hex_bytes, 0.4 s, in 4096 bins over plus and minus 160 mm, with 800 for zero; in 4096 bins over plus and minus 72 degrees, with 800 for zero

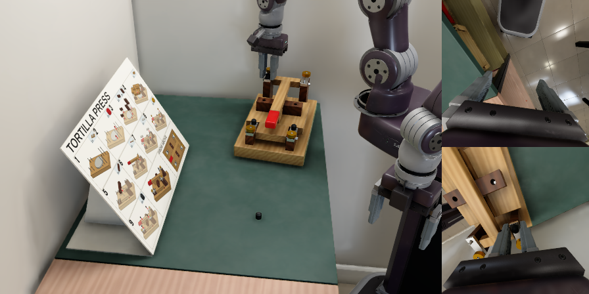R 136 603 1288, 1 100 1, -90 0 44, 23. L 343 647 676, 0 100 0, 73 0 -68, 94. Base. Camera 1602, 0 56 83, 100 1 0

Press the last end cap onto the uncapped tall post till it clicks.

8047FC7FD800800800CAB800800800800800800000800800800
